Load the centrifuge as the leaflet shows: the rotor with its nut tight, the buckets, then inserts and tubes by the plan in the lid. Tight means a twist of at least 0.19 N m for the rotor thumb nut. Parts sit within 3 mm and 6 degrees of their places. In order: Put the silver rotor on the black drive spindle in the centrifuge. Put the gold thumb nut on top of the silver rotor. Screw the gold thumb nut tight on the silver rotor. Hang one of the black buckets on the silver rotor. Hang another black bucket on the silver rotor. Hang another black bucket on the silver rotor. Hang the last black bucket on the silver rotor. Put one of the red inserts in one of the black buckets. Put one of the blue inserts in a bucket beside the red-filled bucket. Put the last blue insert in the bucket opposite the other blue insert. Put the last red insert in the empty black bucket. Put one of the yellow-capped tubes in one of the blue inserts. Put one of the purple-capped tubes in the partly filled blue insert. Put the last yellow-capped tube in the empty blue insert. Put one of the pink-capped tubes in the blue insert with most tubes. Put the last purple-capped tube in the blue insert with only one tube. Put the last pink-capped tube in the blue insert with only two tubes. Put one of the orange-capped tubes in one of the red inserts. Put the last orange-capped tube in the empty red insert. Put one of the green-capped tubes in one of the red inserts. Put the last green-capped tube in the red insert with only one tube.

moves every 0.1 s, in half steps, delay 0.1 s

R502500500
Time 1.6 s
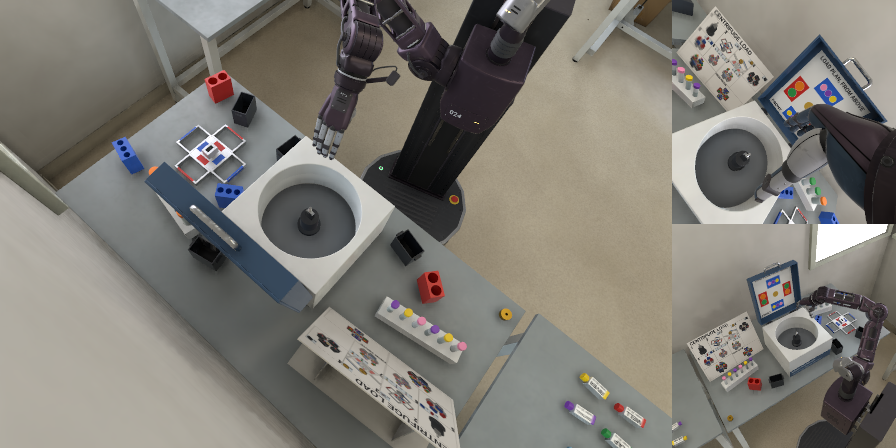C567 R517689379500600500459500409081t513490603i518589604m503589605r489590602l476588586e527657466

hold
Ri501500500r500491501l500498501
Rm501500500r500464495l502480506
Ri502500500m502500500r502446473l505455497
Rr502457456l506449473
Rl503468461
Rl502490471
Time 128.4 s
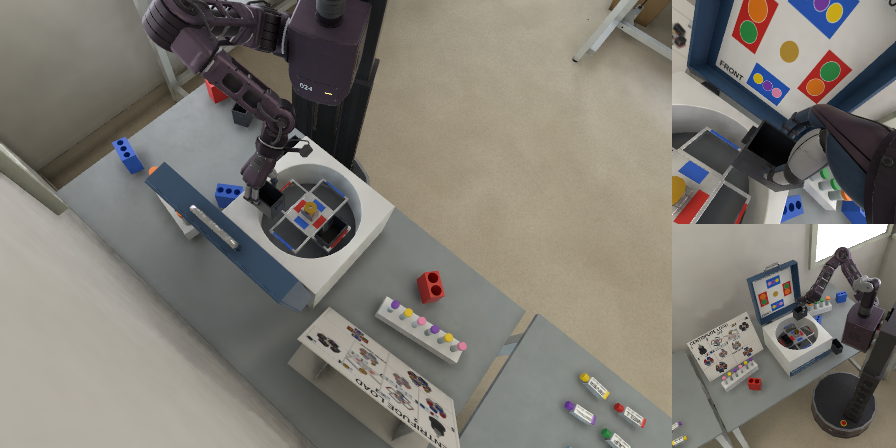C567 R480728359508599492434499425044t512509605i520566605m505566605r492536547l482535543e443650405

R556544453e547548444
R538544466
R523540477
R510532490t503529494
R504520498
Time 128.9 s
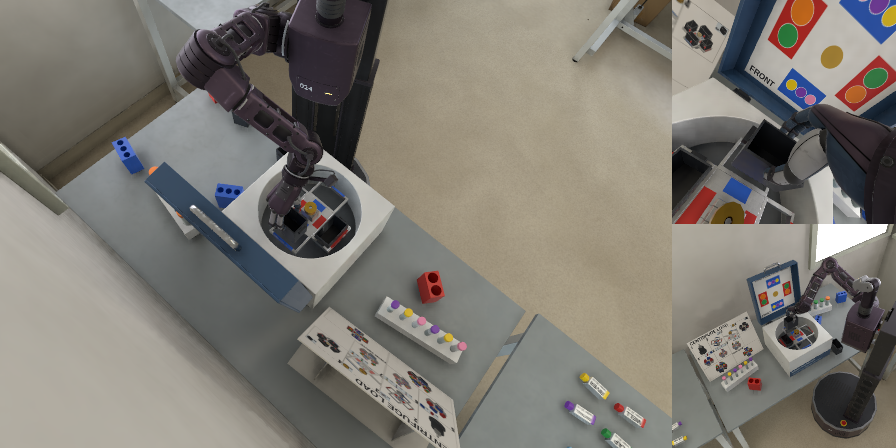C567 R491739350509599492434500425044t512509605i520566605m505566605r492536547l482535543e451660396

R502508500
hold
hold
hold
R500500502
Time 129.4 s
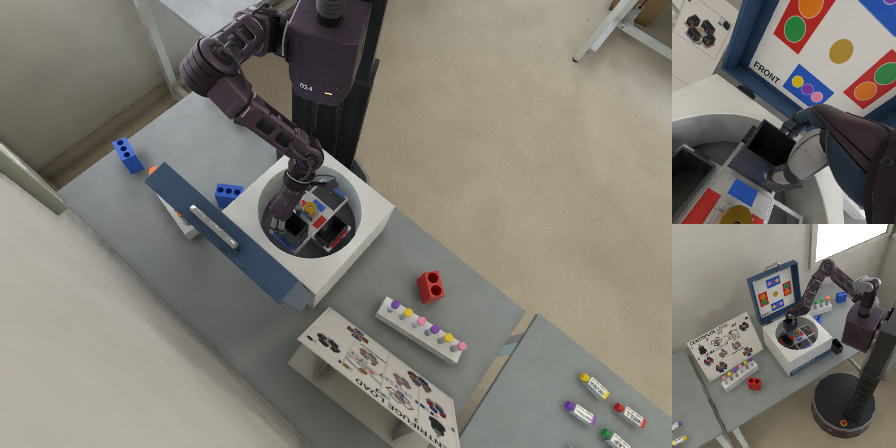C567 R491741349509599492434499425044t513509605i520566605m505566605r492536547l482535543e452661395

R500502500498500500500
R502504500
R502506500
R502510502
R502512502
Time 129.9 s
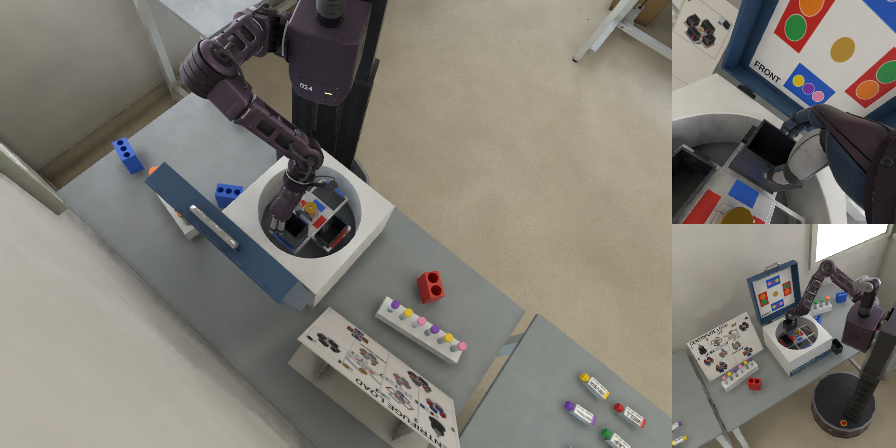C567 R491743349509599491434499425044t513509605i520566605m505566605r492536547l482535543e452662394

R502510502
R502510500
R502510500
R502510502
R502506502
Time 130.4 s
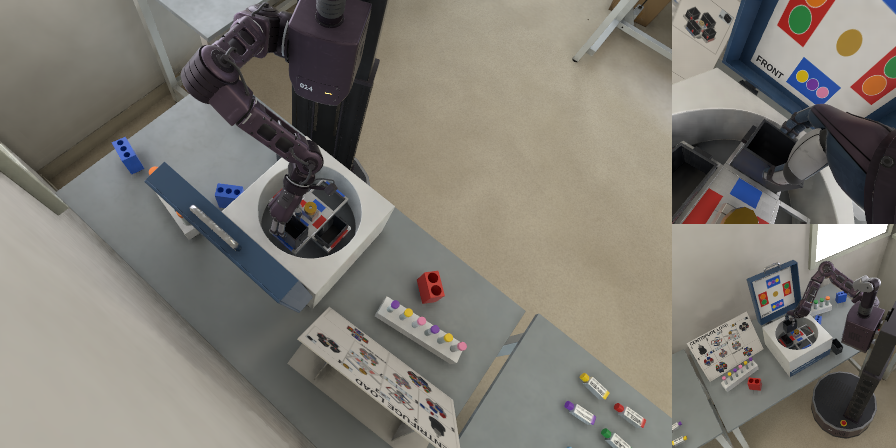C567 R491746349509599491434499425044t513509605i520566605m505566605r492536547l482535543e452664393

hold
hold
hold
R502504502
R502512502
R502524502
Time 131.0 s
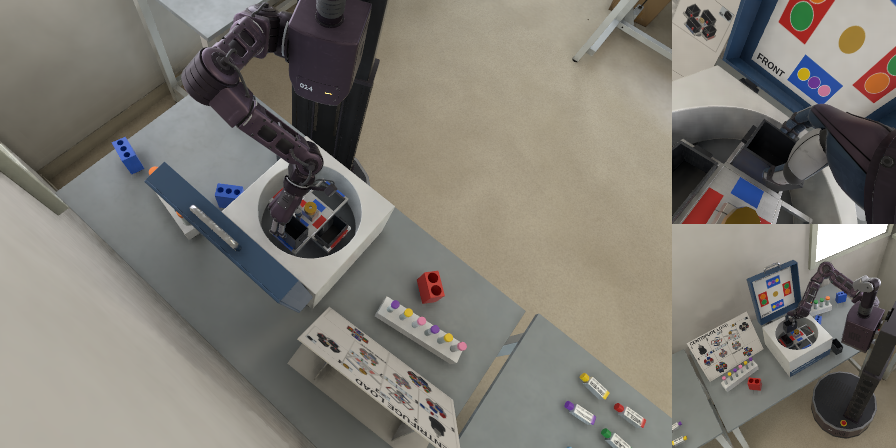C567 R491748349509599491434499425044t513509605i520566605m505566605r492536547l482535543e452665393

R502534500e508520490
R502538502e511524488
R502534502500498500500e506522490
R502526502e502518492
R502518502
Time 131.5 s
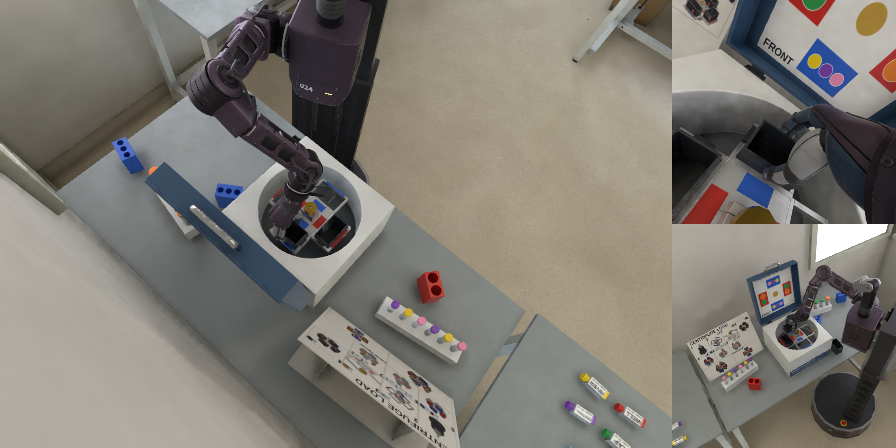C567 R491756349509599491435499424044t513509605i520566605m505566605r492536547l482535543e454670390

R502510502
R502504502e492514498
R502502502
hold
hold
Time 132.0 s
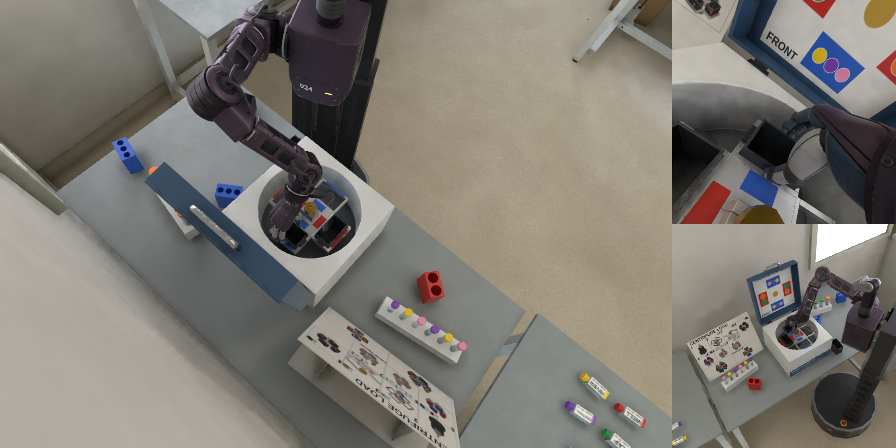C567 R491757349509599491435499424044t513509605i520566605m505566605r492536547l482535543e453673390

Rt500515498i499493499m500493499
Rt499500500i500499500m500499500
R502498502t500498500i500502500m500502500
R502496502t500496500i500504500m500504500
R502490500t500492500i500510500m500510500r500500501l500500501
R502484500t500493500i500509500m500509500r500499504l500500503
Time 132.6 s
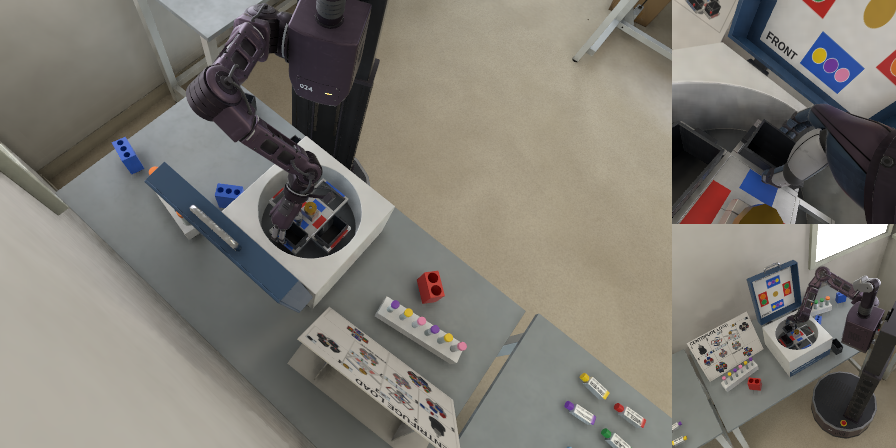C567 R491757349509599491435499424054t513504605i520571605m505571605r492536548l482535543e452672390

R502466500t500497500i500506500m500506500r500499503l500499503
R502448502t500501500r500499505l501498505
R502430502r500499504l501498503
R502424502r500499504e491448526
R502430500l500500502e495452524
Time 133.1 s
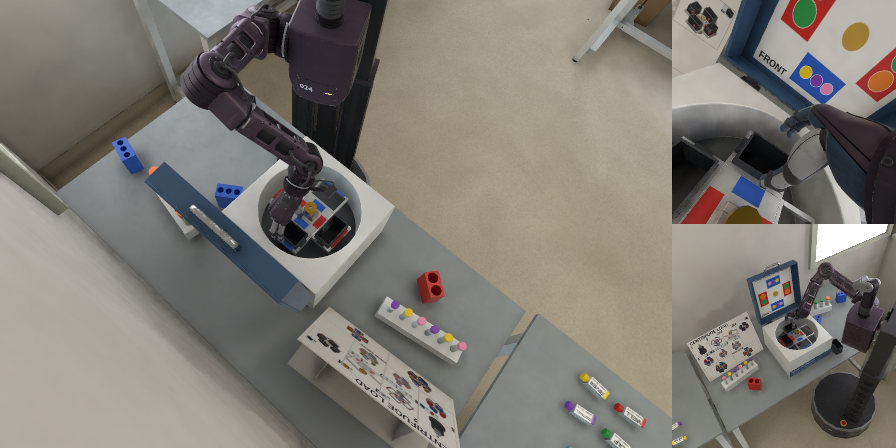C567 R491744349509599491435499424063t513501605i520577605m505577605r492534554l482533548e450664394

R502444500
R502462502
R502476500
R502488500
hold
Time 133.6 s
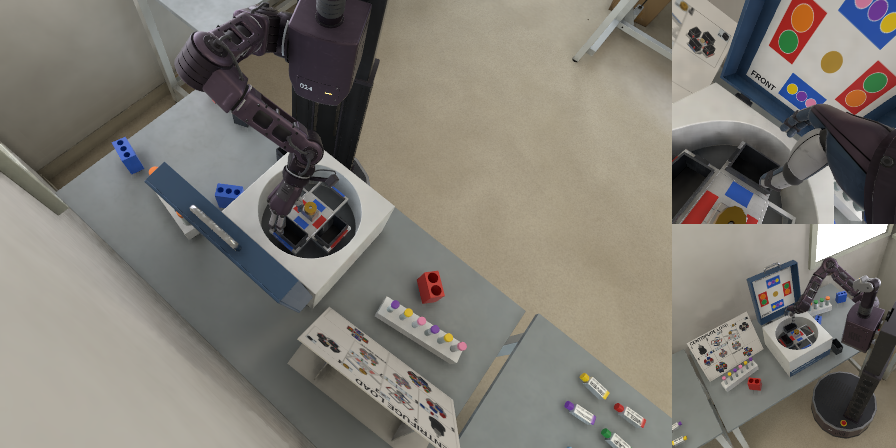C567 R491735349509599491435499424063t513501605i520577605m505577605r492534555l482533550e449659397

hold
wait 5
R502500502 B497502499
B488508498
B474516495
B462523493
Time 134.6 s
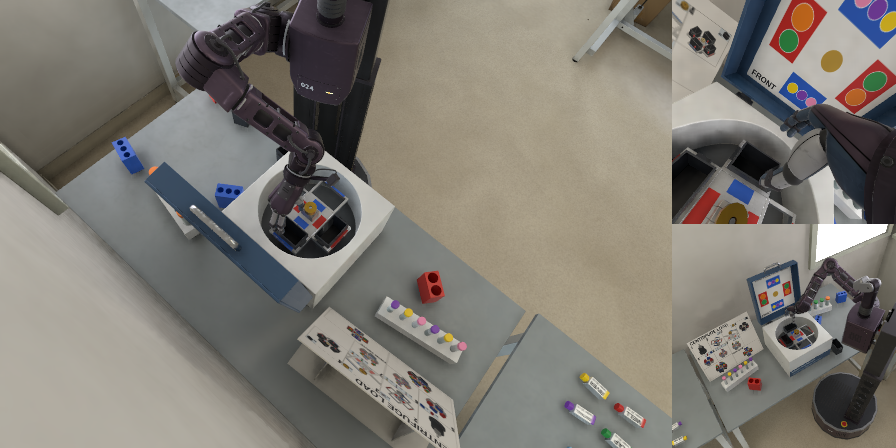C567 R494736352509599491434500425063t513501605i520577605m505577605r492534555l482533550e453659401

B454528491
B449531491
B450530491
B455527492
B465522493
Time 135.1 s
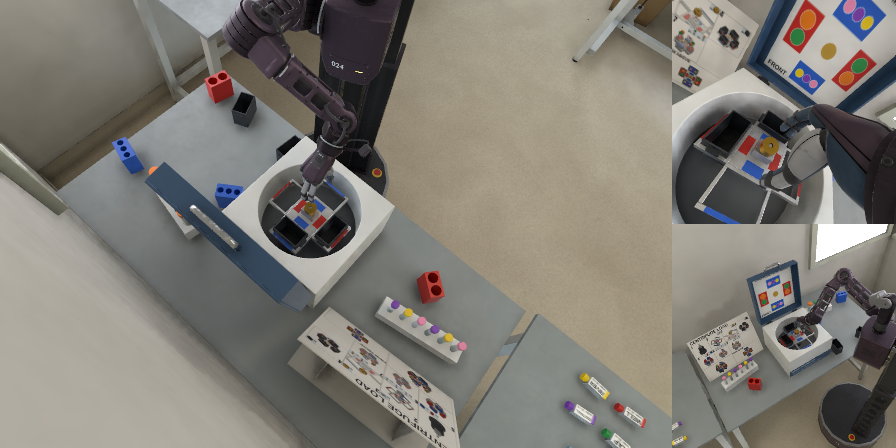C567 R513735374508599491432499427063t513501605i520577605m505577605r492534555l482533550e473659423

B477515495
B489507498
hold
hold
hold
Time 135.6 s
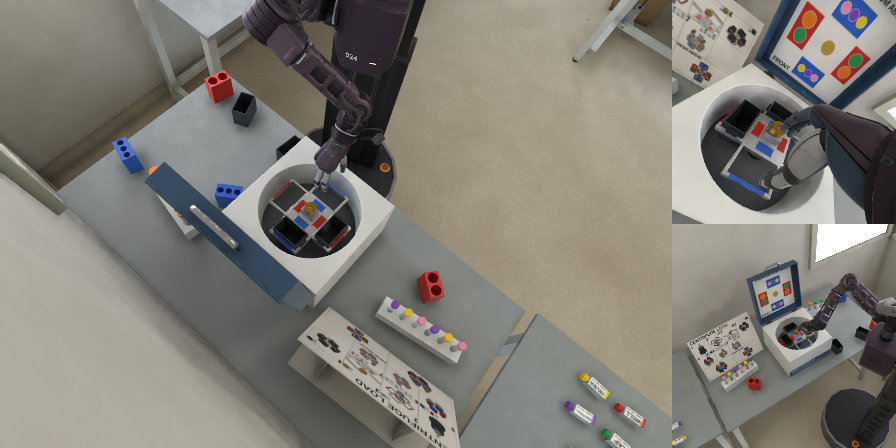C567 R517735378509599491431499427063t513501605i520577605m505577605r492534555l482533550e478659428

hold
hold
R500496504500498500500t500499500i500501500m500501500
R494496506500494500500
R485494513500486502500m500501500
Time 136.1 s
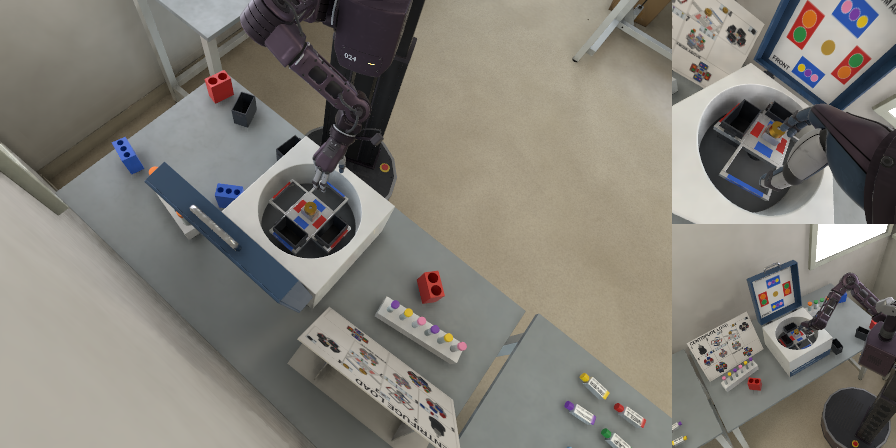C567 R516735379509599491433499426064t513501605i520578605m505577605r492534555l482533550e477658429

R477494521498478504500
R467496530498472504500
R456498540498466504500
R446500545498462504500
R442502551498458504500
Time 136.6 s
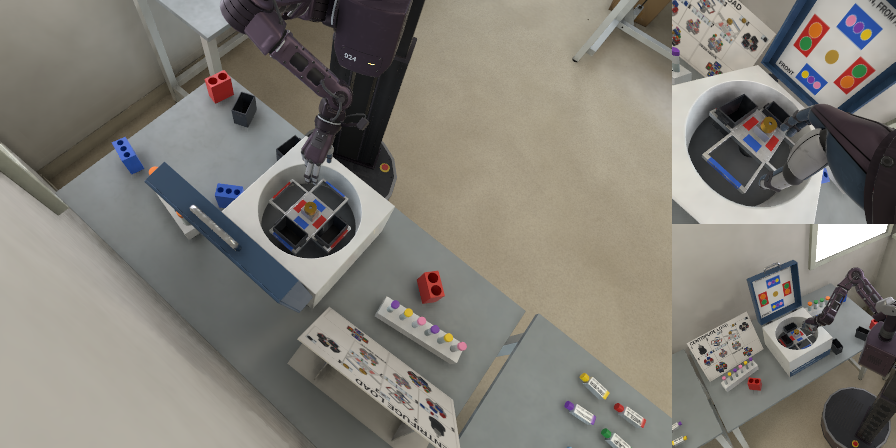C567 R507734386508599491453496412065t513500605i520578605m505578605r492534555l482533550e463657437

R441506553498458506500e405522572
R443508557496458506500e394546581
R443512557494458506500e389566593
R445514559494458504500e397578605
R447518562494458504500e410584618
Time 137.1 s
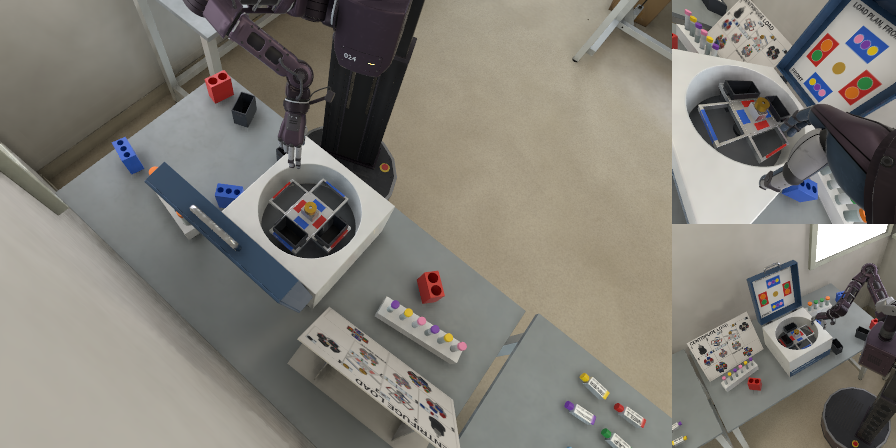C567 R493737399507599490487491401065t513500605i520578605m505578605r492534555l482533550e438669458

R451522562494458504500e426584627
R455528562494458504500e444586629
R459530560494458504500e462582628
R465534558492458504500e478576623
R473540557492458504500e491568612
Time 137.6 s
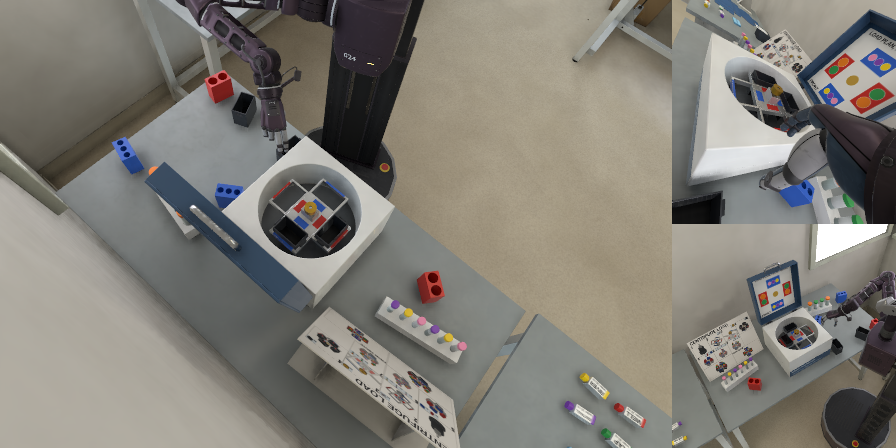C567 R482743414509599486522485404065t513500605i520578605m505578605r492534555l482533550e425689488

R485546555492458502500e500556592
R496554552492458502500e508542576
R508560546492458502500e508528548
R518568541492460500500e505520522
R531572531494464500500e500516492
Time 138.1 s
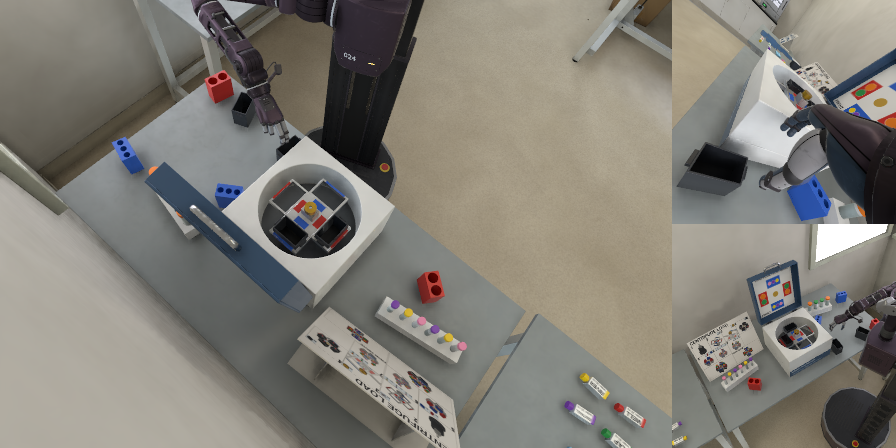C567 R481757427513598483554479418065t513500605i520578605m505578605r492534555l482533550e426698504

R537572522494468500500e497518470
R537564514496476500500e498522462
R532554508498484500500
R522538503500492500500
R514524501500496500500
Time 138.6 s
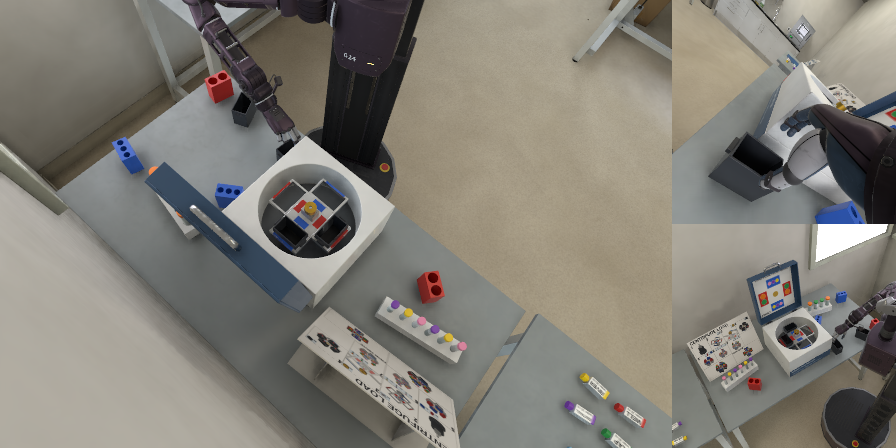C567 R488771430517597483567476430065t513500605i520578605m505578605r492534555l482533550e425703496

R506512500
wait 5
R502500498
hold
hold
R502500498
hold
hold
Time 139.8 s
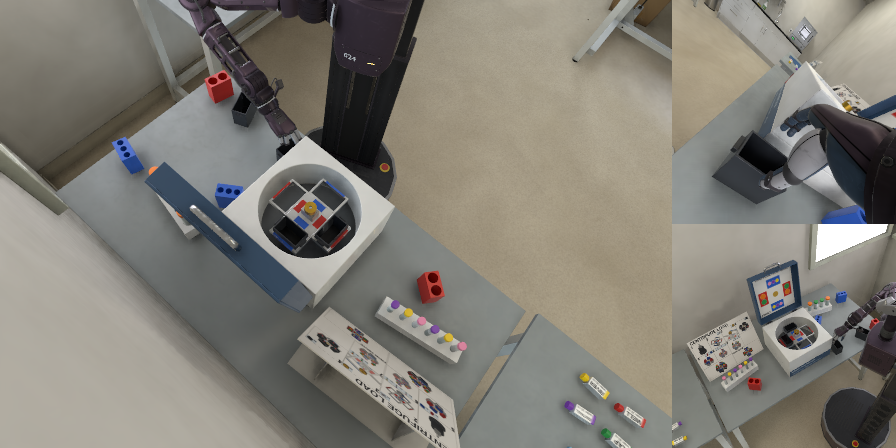C567 R488773430517597483568476430065t513500605i520578605m505578605r492534555l482533550e425704495

R504504500
R504510502500498500500
R504516502
R502522500
R502534500
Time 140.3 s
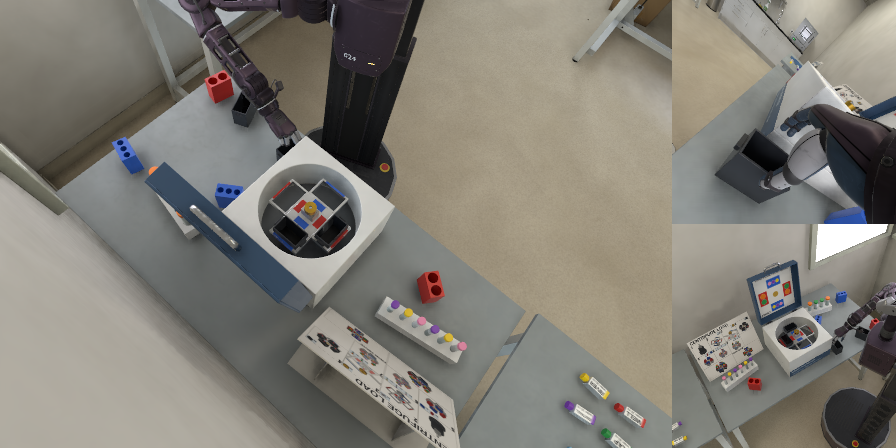C567 R489775430517597483568476431065t513500605i520578605m505578605r492534555l482533550e425705494

R502542500
R502536500
R502524500
R502512500
hold
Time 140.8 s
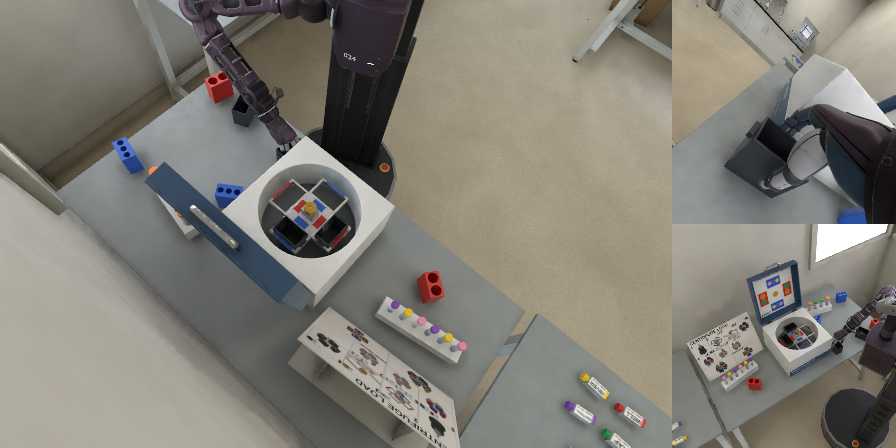C567 R489783430517597483568476431065t513500605i520578605m505578605r492534555l482533550e426710492

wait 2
Rt500503500i500495500m500495500
hold
Rt500503500i500495500m500495500
Rt500503500i500495500m500495500
Rt500503500i500495500m500495500
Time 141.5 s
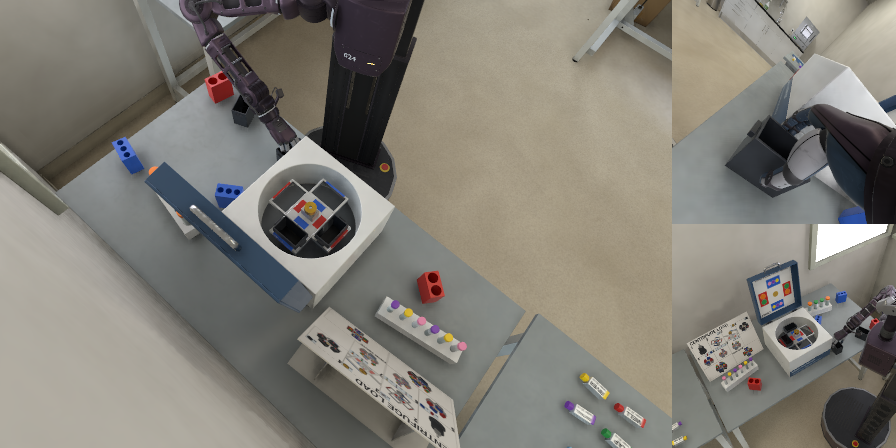C567 R489783430517597483568476431057t513503605i520572605m505573605r492534555l482533550e426710492

Rt500503500i500495500m500495500
Rt500503500i500501500m500495500
Rt500503500i500501500m500495500
Rt500504500i500497500m500498499
Rt501514499i499491499m500493498r500501498l500500498
Rt501525496i499486498m500488496r500500497
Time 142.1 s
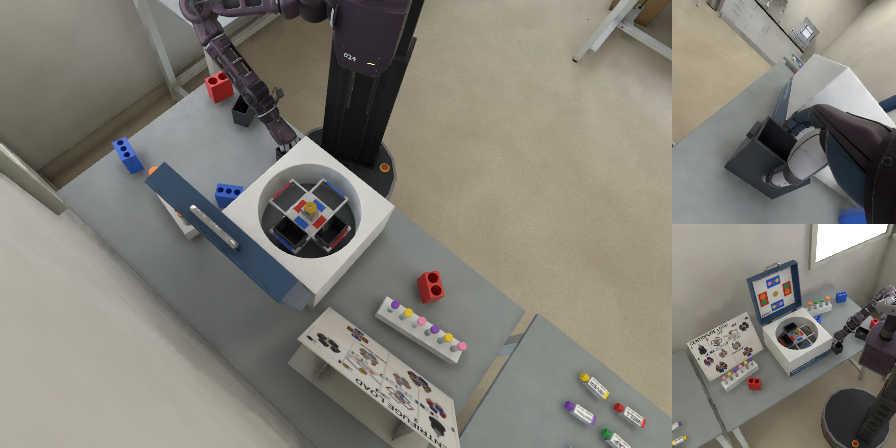C567 R489783430517597483568476431049t513507605i520568605m505568605r492534555l482533550e426710492

Rt502527495i499487498m500487496
Rt502528495i499486498m500485497r500500498l501500498
Rr500500498
Ri499486498r500500498l501500498
Rt502528494m499486496r500500498l500500498
hold
R502496500r499500498l500500498
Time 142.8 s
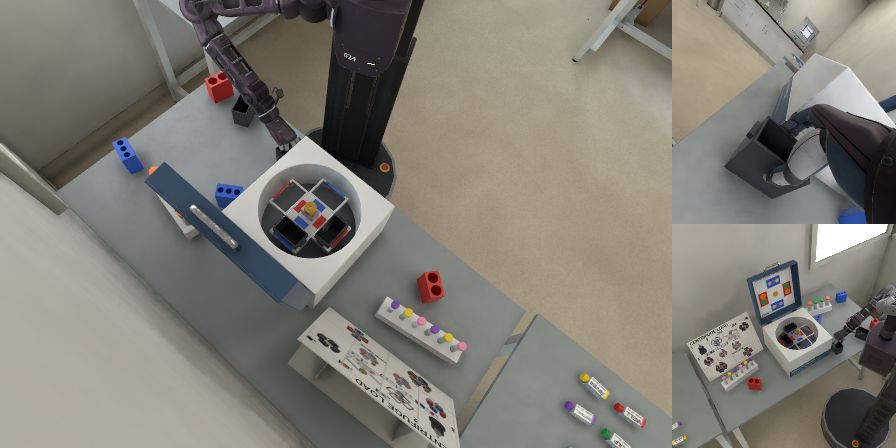C567 R489783430517597483568476431046t513508605i520566605m505566605r492534550l482533545e426710492

R500494502
R498490504
R492492510r500501499l500501499
R485496517
R483500519
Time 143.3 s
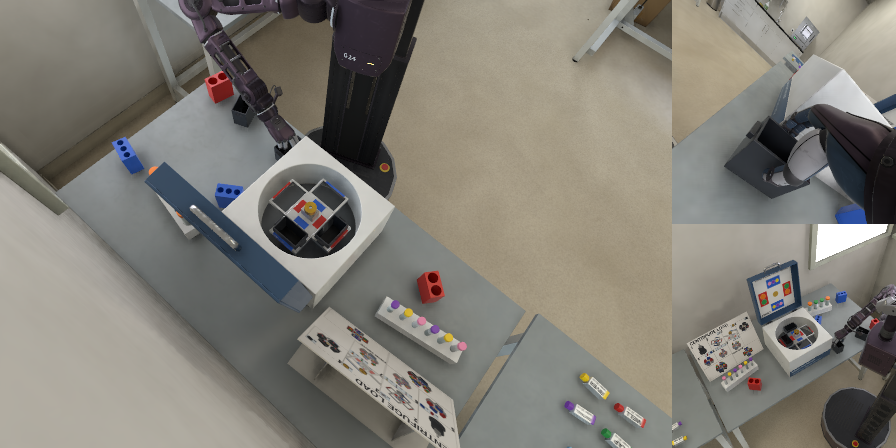C567 R487781432517597483568476431046t513508605i520566605m505566605r492534548l482534544e425707494

R487504513
R494506508r500501499l500501499
R500506502
hold
hold
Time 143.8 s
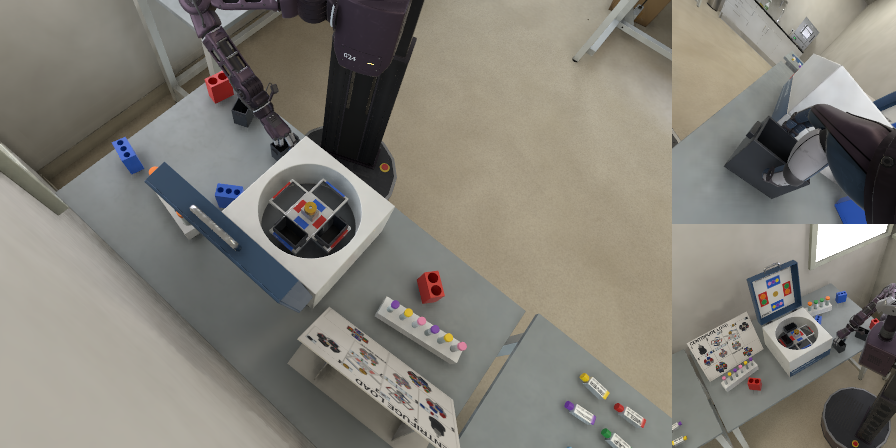C567 R484783434517597483568476431046t513508605i520566605m505566605r492535547l482535543e425706496

R502500500
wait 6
R504502500
hold
hold
R502500500
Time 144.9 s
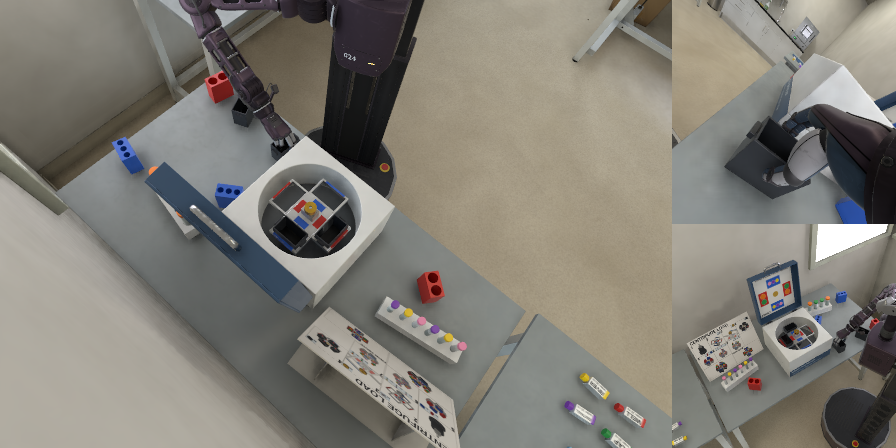C567 R485783434517597483568476431046t513508604i520566605m505566605r492535547l482535543e425706496

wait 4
Rt501524496i499488498m500488497r500501500
Rt500510499i499495499m500495499
Rt500499500i500501500m500501500r500499500
Rt500497500i500503500m500503500r500499500
Rt500496500i500505500m500504500
Rt500488500i500514500m500514500r500500503l500499503
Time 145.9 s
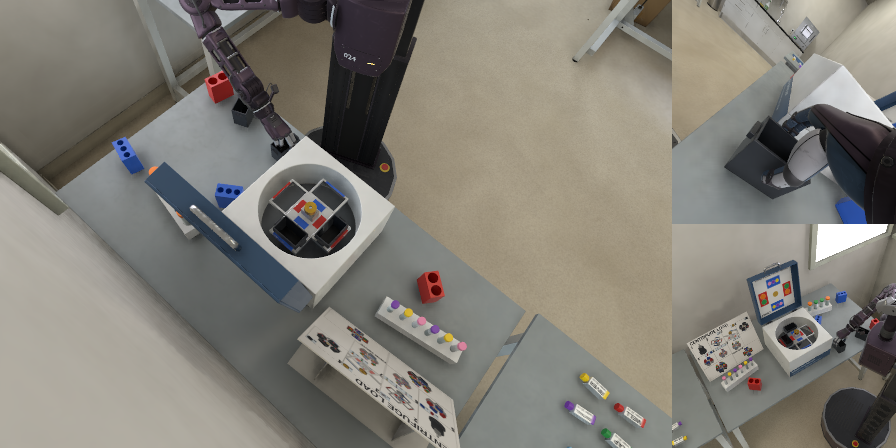C567 R485783434517597483568476431052t513505604i520570605m505569605r492535547l482535543e425706496

Rt500490500i500514500m500516500r500499503
Rt500494500i500509500m500511500r500499506l501498505
Rm500503500l500500503
Rt500501500l500500502
R502498500r500500502l500500501
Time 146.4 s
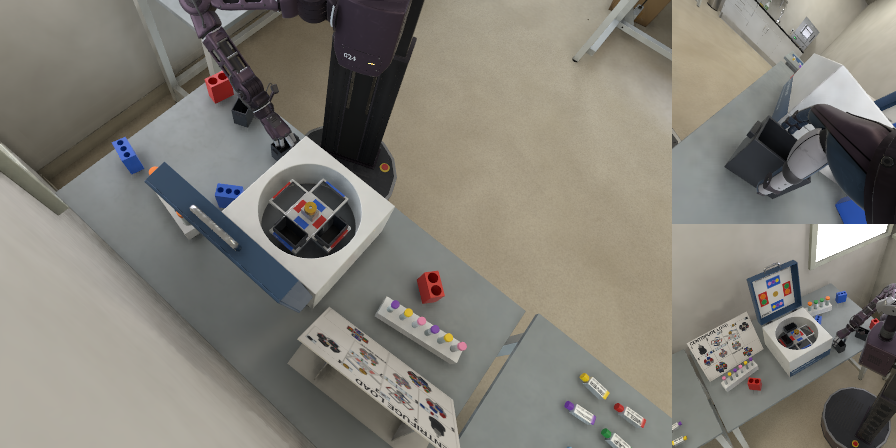C567 R485783434517597483568476431075t512495605i520583605m505583606r492534553l482534548e425706496

R502496500500500502500r500500502l501499502
R504492498502500504500
R504488498508500508500l500500501
R504482496512500511500l500500501
R506478496515500515500
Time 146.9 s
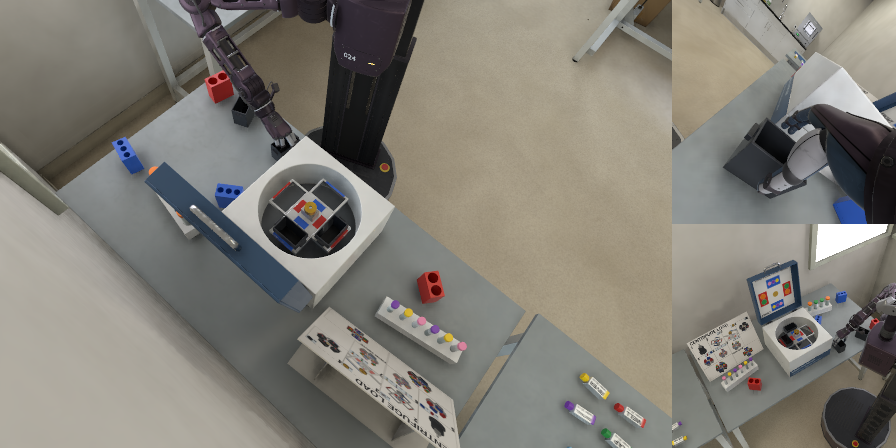C567 R484780434513598487569482430074t512496604i520583605m505583606r492534555l482533550e425705495

R508476496517500517500e498496490
R506476496515500515500e499494488
R504480498513500513500
R504484496510500510500
hold
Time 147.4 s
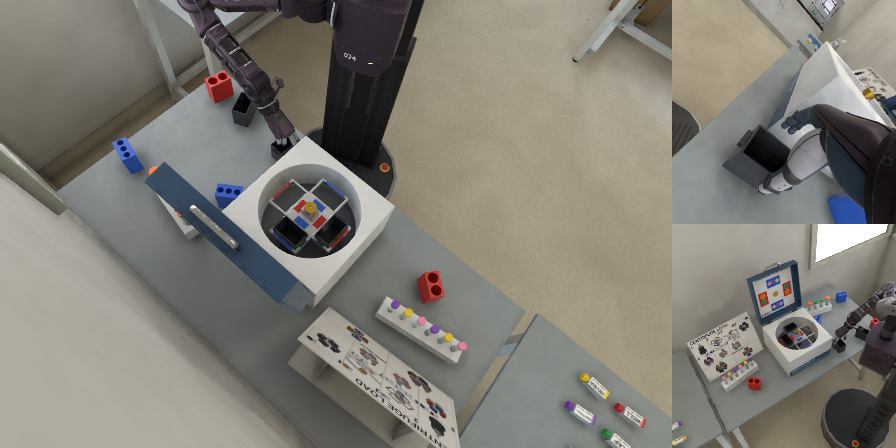C567 R485776434501600499570498429074t512496604i520583605m505583606r492534555l482533550e425703492

R502496498504500502500
R502498500
hold
hold
R502516500498498502500t500504500i500497500m500497500
R500532502t500505500i500495500m500496500
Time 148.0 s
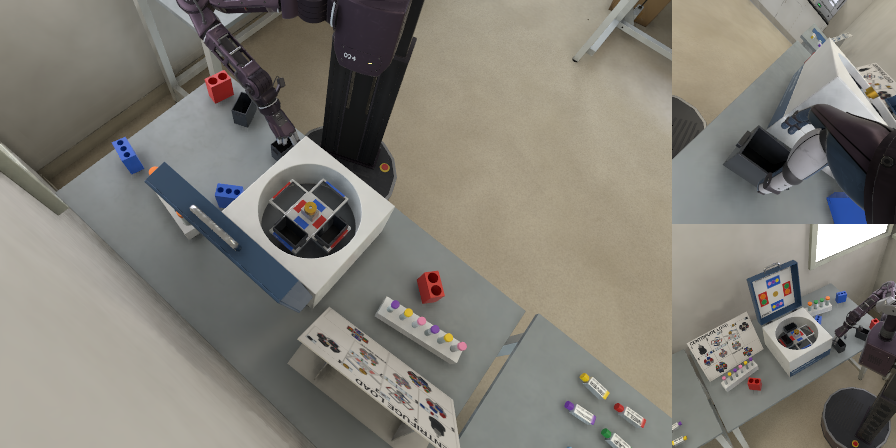C567 R485775433500600500570500429074t512496604i520582605m505583606r492534555l482533550e425703491

R500534502t500505500m500496500
R500524500t500504500i500496500m500496500
Rt500505500i500495500m500496500
Rt500505500i500495500m500495500
Rt500504500i500495500m500495500
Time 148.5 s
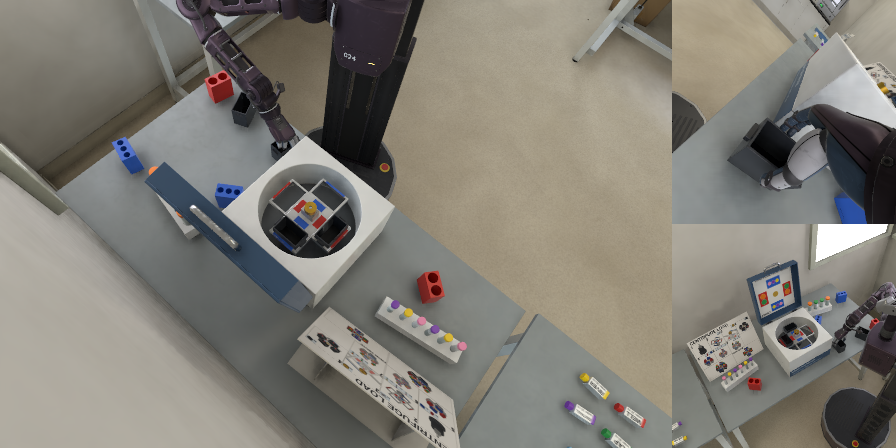C567 R485781434500600500571500429059t513504605i520575605m505576606r492534555l482533550e425705489

Rt500504500i500495500m500495500
R502500500t500504500i500495500m500495500
Rt500504500i500495500m500495500
Rt500499500i500495500m500495500
Ri499500500m500494500
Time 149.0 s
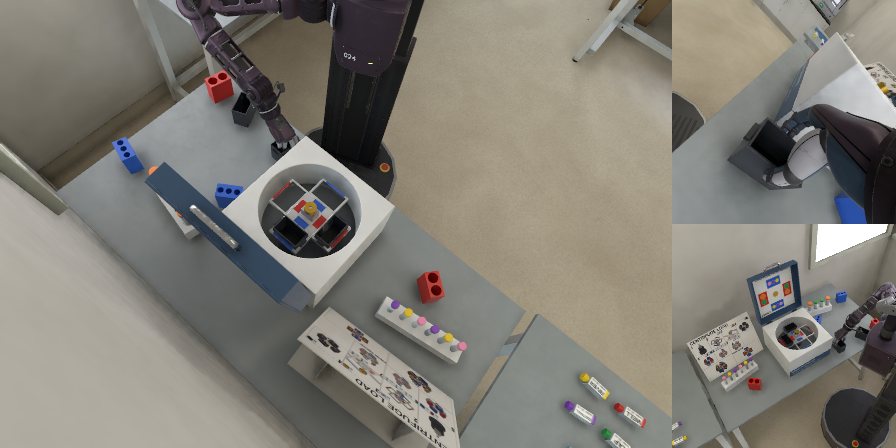C567 R485781434500600499571500429048t513508605i520568605m505569606r492534555l482533550e425705489

Rt500501500m500499500
Rt501513499i500496499m500497498r500500499l500500499
Rt501524497i500490499m500492498r500500497l500500498
Rt502529494i499486498m500487496
R502496500l501500498
R502490500t502528494i499484497m499485496r500500498l501501498
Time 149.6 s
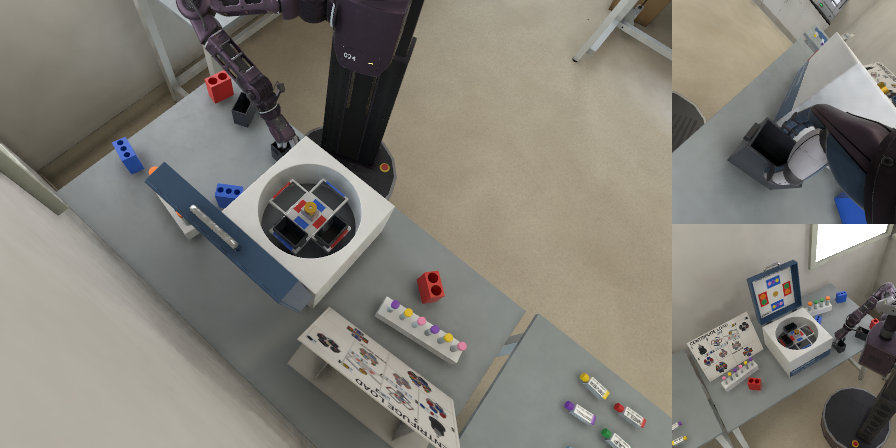C567 R485781434500600500571500429044t513510604i520567605m506567605r492534553l482533548e425705489

R502480500r500500498
R502470498r500500498l500500498
R504466500
R504466500r500500498l500500498
R502472500
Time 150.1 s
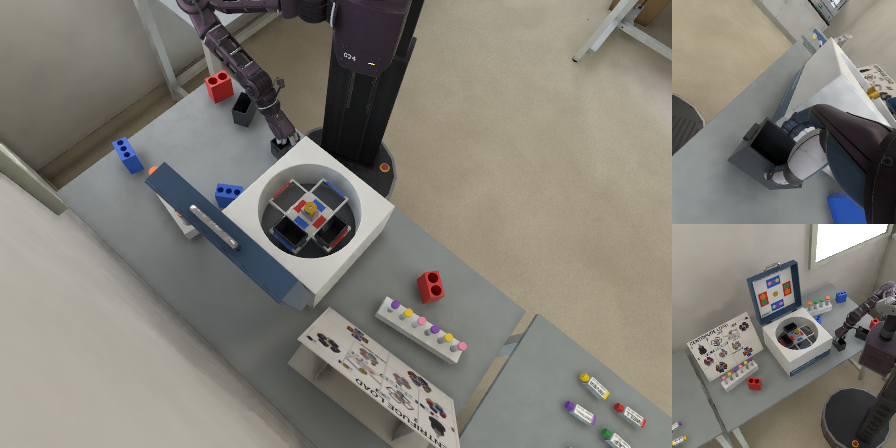C567 R485775434500600500571500429044t513510605i520566605m505566605r492534550l482533545e425703492

R502480498
R502490500r499501498l500501498
hold
hold
hold
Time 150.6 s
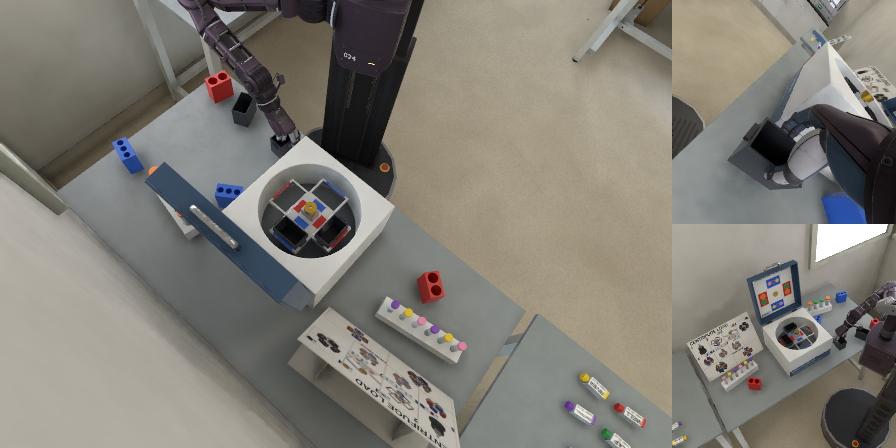C567 R485772434500600500571500429044t513510605i520566605m505566605r491534547l482535543e425702492

R502490500r500501500l500501500
R500478498
R498460496500498500500
R494442494
R487420485
R481406475500498500500
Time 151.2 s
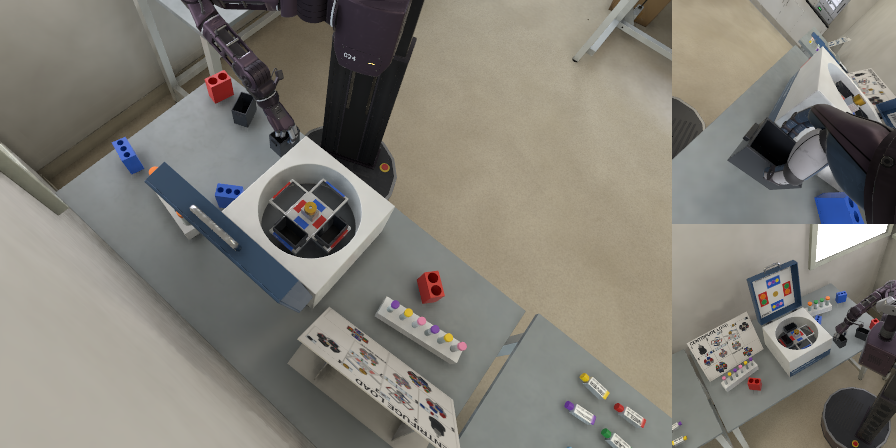C567 R483764433500600500571500430044t513510605i520566605m505566605r491535547l482535543e425698496

R480396461
R482394449500498500500
R489398433500498500500e500460454
R498410422e503456432
R506422408e508454416
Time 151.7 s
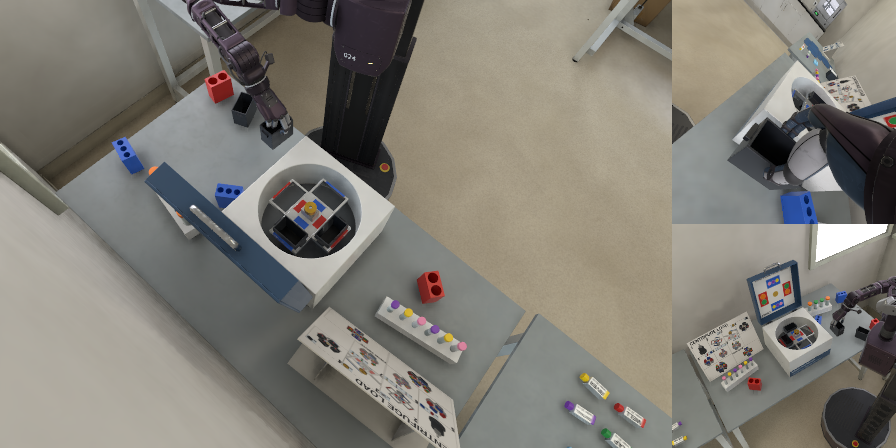C567 R479739421500600499573500431044t513509605i520566605m505566605r491535547l482535543e425690489

R517434399e515458405
R527452391e523460397
R533472389498500500500
R537496390
R537518394496498500500
